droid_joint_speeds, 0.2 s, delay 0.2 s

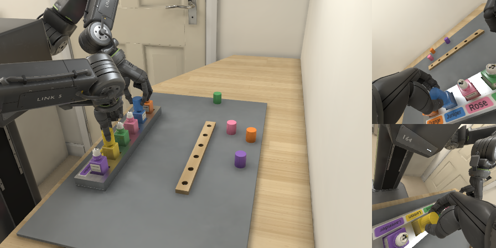R joints 114 42 -113 105 140 -66 -73, 417 -92 101, 0 -1 -100, -51 86 -1, 19, tips 11 22 104, 19 53 106, 5 55 105, -9 36 47, -18 35 43. L joints 141 23 -131 135 78 -63 119, 418 88 101, -1 0 -100, -98 -21 1, 19, tips 13 -23 104, 21 -54 105, 4 -54 105, -9 -36 47, -18 -35 42. Torso joints 576. Base. Camera 786 -661 499, -25 83 -51, 96 27 -3

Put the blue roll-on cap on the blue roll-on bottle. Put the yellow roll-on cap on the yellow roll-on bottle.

[0.99, -0.27, -1.01, 0.69, -1.60, 1.11, 3.20, 0.94, 0.000, 0.000, 0.000, 0.000, 0.000, 0.000, 0.000, 0.000, 0.000, 0.000, 0.000, 0.000, 0.000, 0.000, 0.000, -0.31, 0.59, 0.11, -0.34, 1.04, 0.87, -3.07, 0.95, 0.000, 0.000, 0.000, 0.000, 0.000, 0.000, 0.000, 0.000, 0.000, 0.000, 0.000, 0.000, 0.000, 0.000, 0.000, -0.001, 0.000, 0.000, 0.00]
